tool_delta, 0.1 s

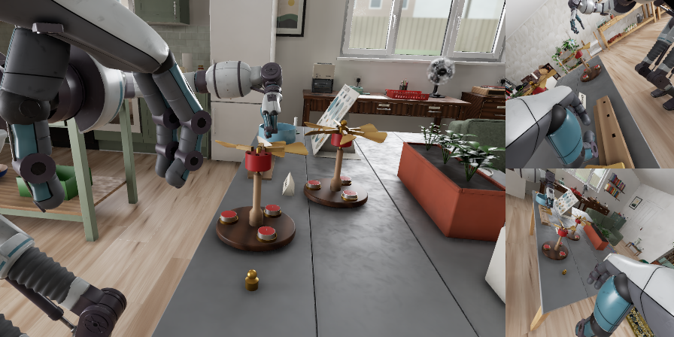R -115 103 263, 0 100 0, 79 0 61, 80, tips 21 8 153, 34 108 155, 9 108 155. L 66 302 1180, 1 100 -9, -7 9 99, 4, tips 24 -40 133, 26 -76 136, 9 -54 93. Base. Camera 406, 1 34 94, 100 -3 0

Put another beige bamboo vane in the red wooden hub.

R500500500500500500501t500500500i500500500m500500500 L496546539497501507501t500500500i500500500m500500500 B500500500
